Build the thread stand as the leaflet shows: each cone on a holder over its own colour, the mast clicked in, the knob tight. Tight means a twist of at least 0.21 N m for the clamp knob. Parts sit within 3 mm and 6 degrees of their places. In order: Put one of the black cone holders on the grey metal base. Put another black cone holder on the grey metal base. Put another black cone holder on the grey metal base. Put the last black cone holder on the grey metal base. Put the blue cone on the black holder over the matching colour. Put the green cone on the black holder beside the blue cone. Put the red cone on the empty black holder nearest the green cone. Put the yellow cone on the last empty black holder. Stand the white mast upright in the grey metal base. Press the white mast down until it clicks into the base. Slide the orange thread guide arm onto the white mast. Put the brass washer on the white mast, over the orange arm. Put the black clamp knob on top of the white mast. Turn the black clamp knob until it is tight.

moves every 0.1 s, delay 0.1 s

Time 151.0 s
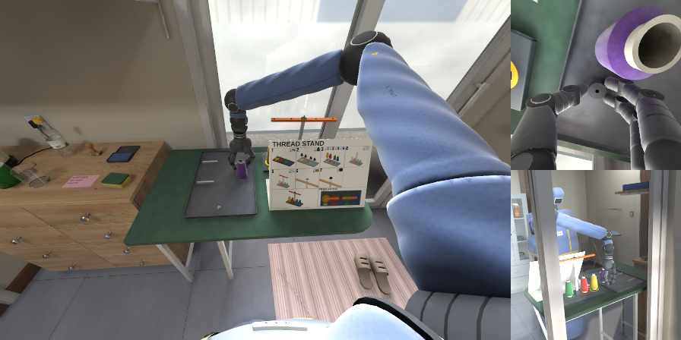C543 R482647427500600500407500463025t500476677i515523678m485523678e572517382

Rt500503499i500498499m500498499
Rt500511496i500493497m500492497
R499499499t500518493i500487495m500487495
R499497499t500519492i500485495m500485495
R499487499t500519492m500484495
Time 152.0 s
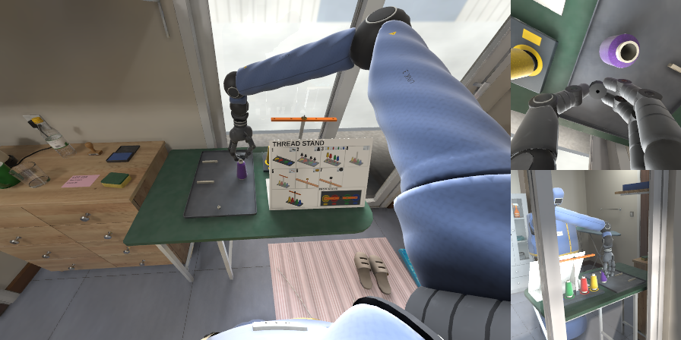C543 R485626427500600501412500453021t500479676i515521678m485522678e576503377

R518447500499478500500e512466485
R519447500499477499500
R519447500500477499500
R519448500500475500500
R523448500500472500500e510467480
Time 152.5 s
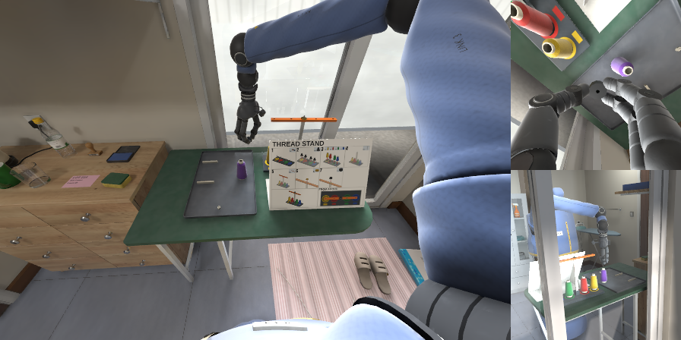C543 R496598428499600500440500420021t500479676i515521678m485522678e585485368

R525449501500470499500e508466478
R526451501500469499500e508468478
R527455501500467499500e508471478
R528464500500465499500e509476480
R529474500500464499500e510481482
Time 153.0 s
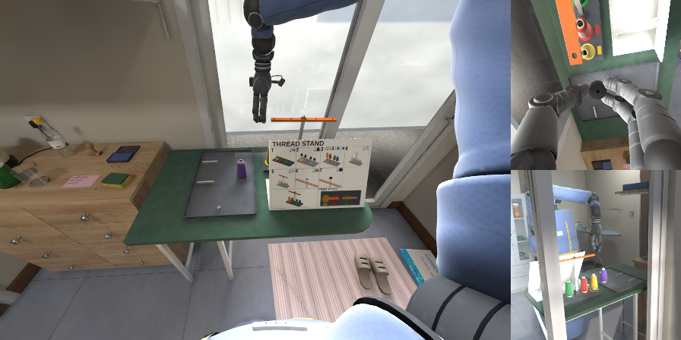C543 R510574429500600500495500400021t500479676i515521678m485521678e591467355

R530484500500464500500e511486485
R530489501500463500500
R530493500500463499500
R530494500500463499500e518501494
R529495500500464500500e520505496
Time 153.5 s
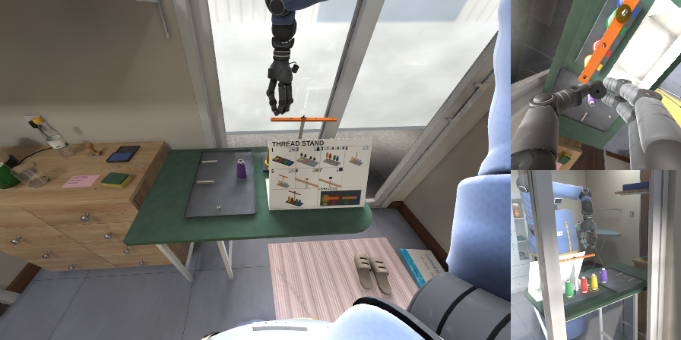C543 R527569430500600500560500420021t500479676i515521678m485521678e599461347

R531497501500464500500e518502494
R530498500501463500500e519505496
R529497500501463500500e519505495
R530499500500464499500
R530499500500464499500e514503495
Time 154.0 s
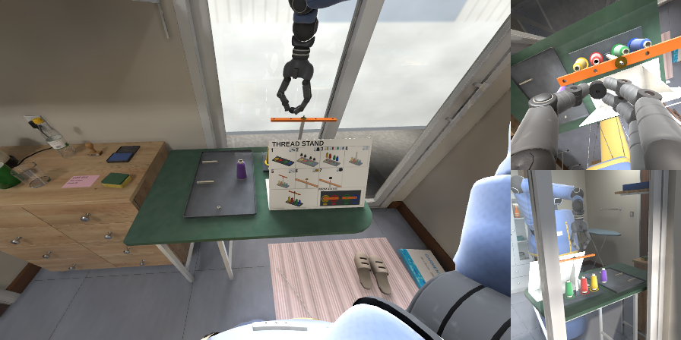C543 R543569431500600500597500475021t500479676i515521678m485521678e609462343

R529499500500463500500e519508497
R528500500500466500500e516506495
R521506500501474499500e510505498
R512511499501484499500e510511504
R504509498500493499500
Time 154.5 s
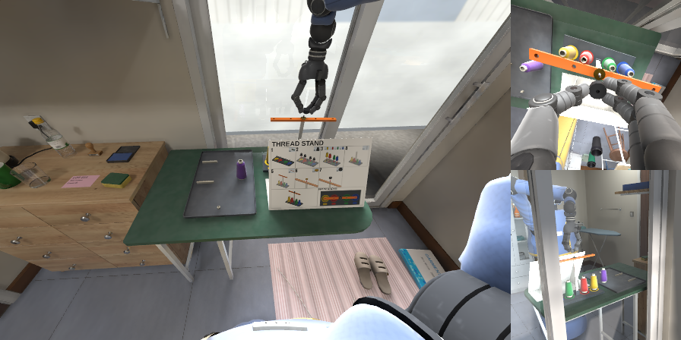C543 R556572432500600500596500527021t500479676i515521678m485521678e617465341

hold
R499499499500500500500
R499498498
R499498499
R498499503500500499500
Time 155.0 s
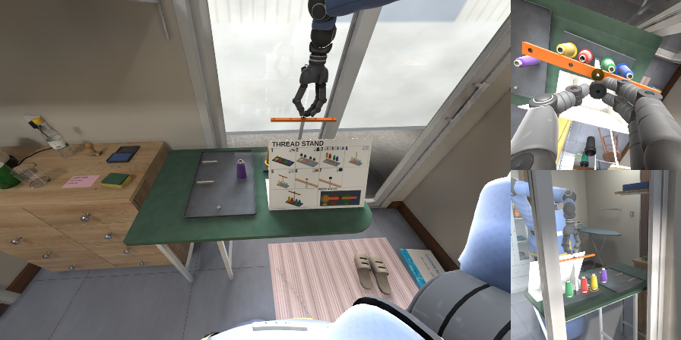C543 R556573431500600500596500529021t500479676i515521678m485521678e618466341

R496500507500500498500t500518493m500484494
R494500509500500498500
R495500508500500498500
R497501504
R499501500
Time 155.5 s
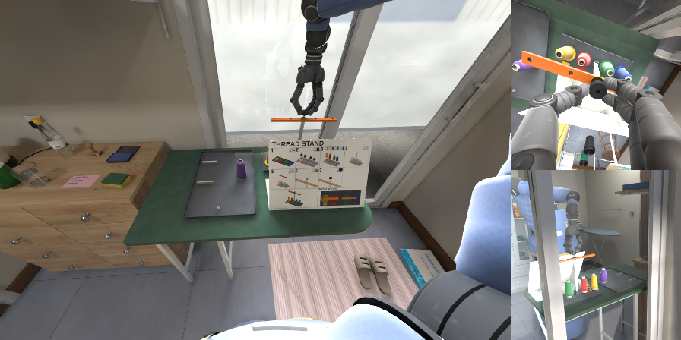C543 R555574435503600499596497529021t500479676i515521678m485521678e612466344

R500501499
R499502499
R498505499
R499507498
hold
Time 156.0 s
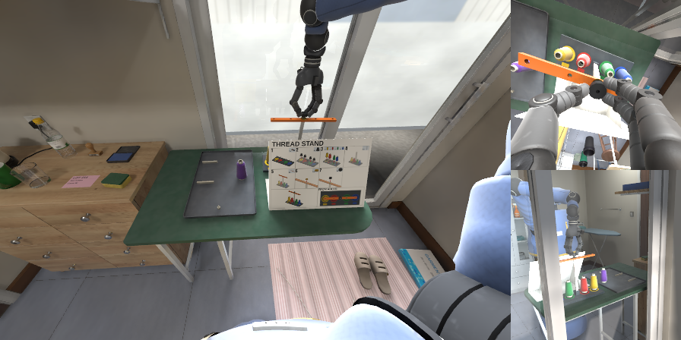C543 R555577436503600500596497529020t500479676i515521678m485521678e613467345

R499500498
hold
hold
R499500499500521500500e505515509
R499500500500542500500
R500500500500551500500
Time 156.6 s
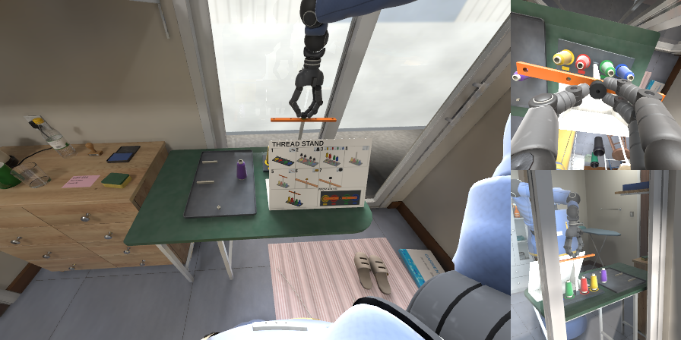C543 R555577436503600499600497500020t500479676i515521678m485521678e615471347

R499500499500552500500
R499500499500552500500e504515509
R500500499499551500500
R500500499499551500500
R500500499500550500500e506515507
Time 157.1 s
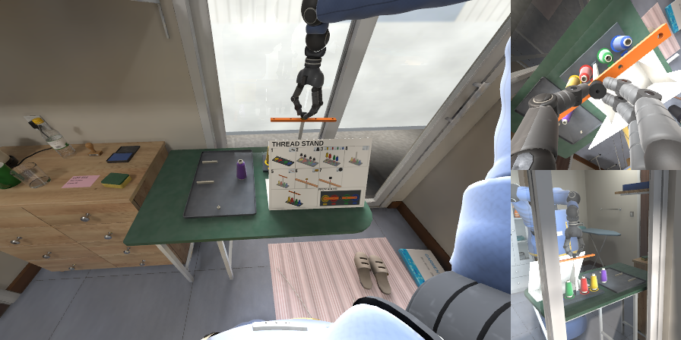C543 R555577437501600497558497419020t500479676i515521678m485521678e618478350

R500500498500550500500
R500500498500550500500
R500500498499550500500e507513504
R499500498499549500500
R499500498500548500500e507511502
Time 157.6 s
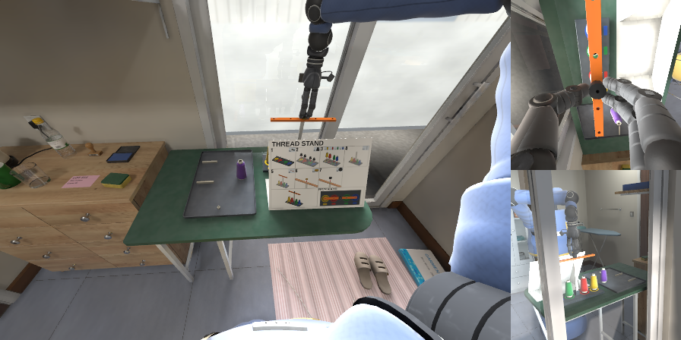C543 R556577437498600498472497404020t500478676i515521678m485521678e623484351

R499500498500548500500e507509501
R499500498500547500500e505507501
R499500498500547500500e505507501
R499500497500548500500e505507501
R498500497500548500500e505506501
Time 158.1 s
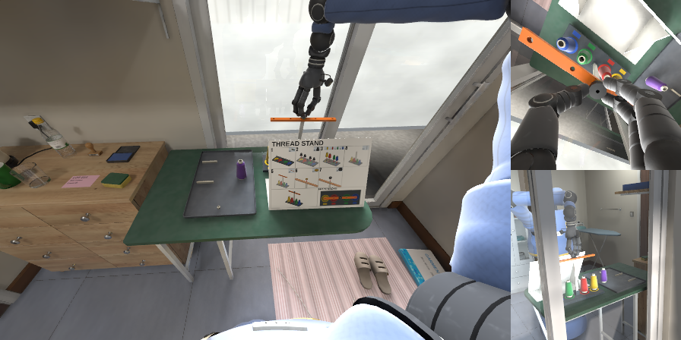C543 R556577436497600500408498460020t500478676i515521678m485521678e626486351

R498500498500547501500e504505501
R498500498500547501500e503505501
R498500498500548500500e502504501
R498500498500548500500e500503502
R497500498500547500500e500502501
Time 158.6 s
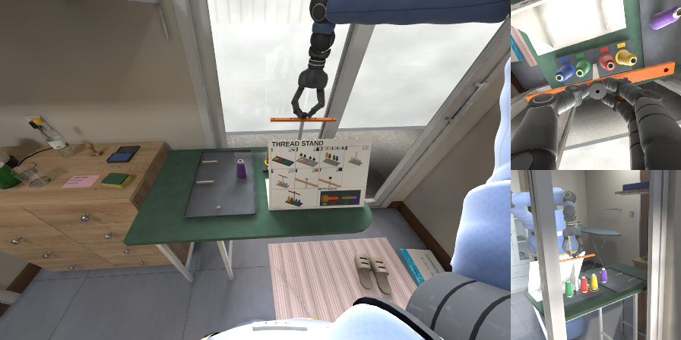C543 R556577436498600503411497545020t500478676i515521678m485521678e627487351

R498500498500547501500e499502502
R498500499500548501500e498501502
R498500499500548500500e497500502
R498500499500540500500e496500503
R498500499500522500500
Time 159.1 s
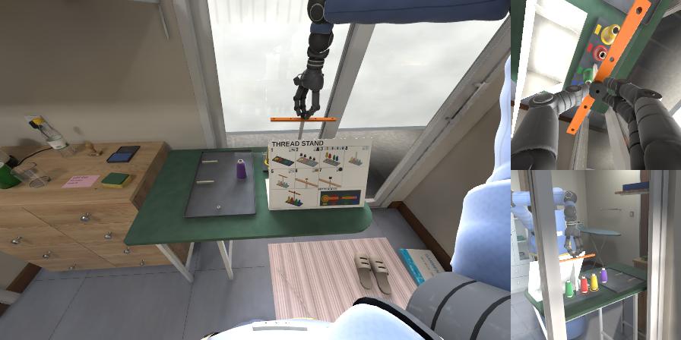C543 R556577435500600503473497596020t500478676i515521678m485521678e626486351

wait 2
Rt500515494i500488496m500486495
Rt500506498i500495499m500494498
Rt500499500i500501500m500501500
R499500499500501500500t500498500i500502500m500502500
Rt500498500i500503500m500503500
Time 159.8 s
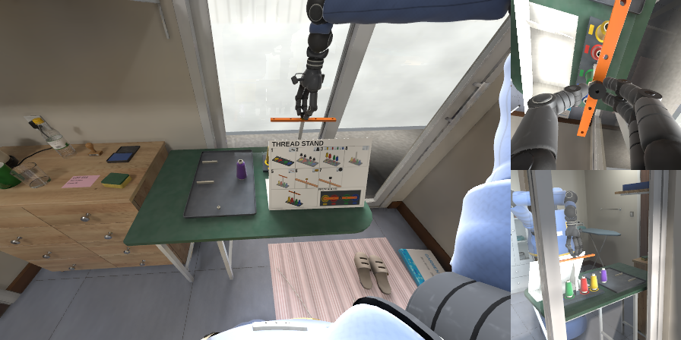C543 R556577435500600503479497598024t500476676i515522678m485523678e626486351

Rt500497500i500504500m500504500
Ri500503500m500503500
hold
R499498498501498500500
R500499498499484500500t500499500e495493499
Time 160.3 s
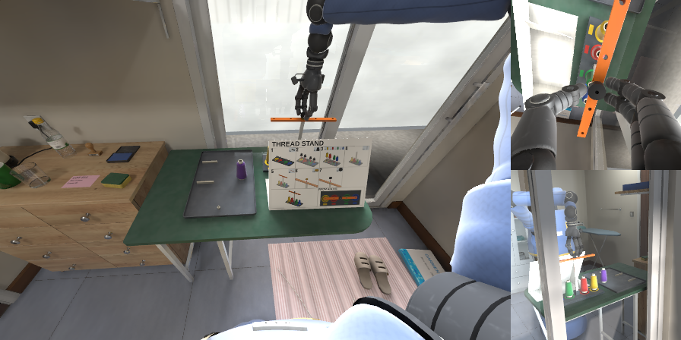C543 R556577435500600503478497598031t500473677i515526678m485526678e626486350

R501500499498466500500i500501500
R499499500498455500500e490491501
R500500500499453499500
R500498500500451500500
R500498499500451500500e494493499
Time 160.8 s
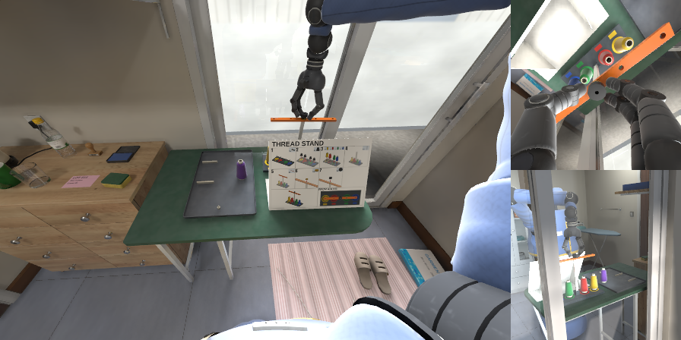C543 R556578436500600500416500554032t500472677i515526678m485526678e623480349

R500498499500451500500
R499498500500452500500e492491499
R499498500501451500500
R498498500501451500500
R499499499500451500500e491491499
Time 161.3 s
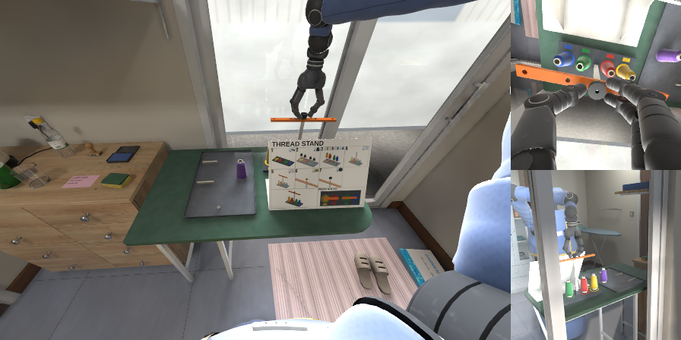C543 R556578436500600500406500467032t500472677i515526678m485526678e620475347

R499498500500451500500
R498498499501451500500
R498499499501450500500e490490497
R498498499501449500500
R497497499500450500500
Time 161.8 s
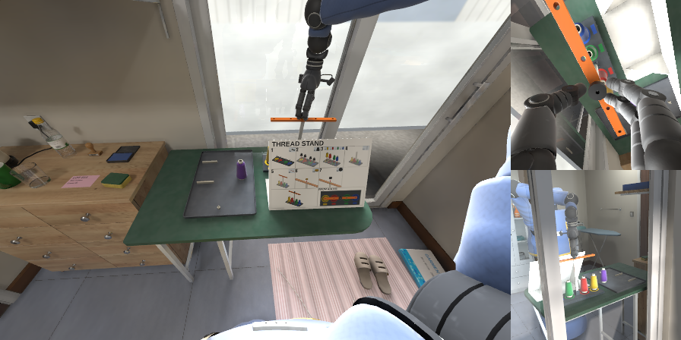C543 R556578437500600500470500405032t500472677i515526678m485526678e615468345

R498498499500450500500e488488498
R498499499501450500500
R498498498501451500500e494495499
R498499497500452500500e498502502
R499498498500452500500e500503502
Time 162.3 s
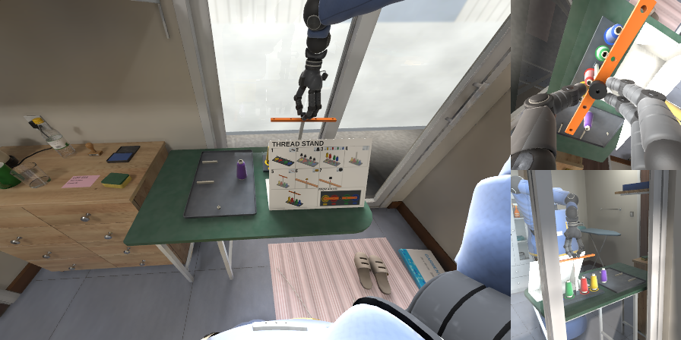C543 R555578437500600500558500418032t500472677i515527678m485526678e611463343

R498498498500451500500e500502502
R498498497500451500500e500502502
R498498497500452500500e501503502
R499498498501452501500e501503502
R500499498500451501500e501503502
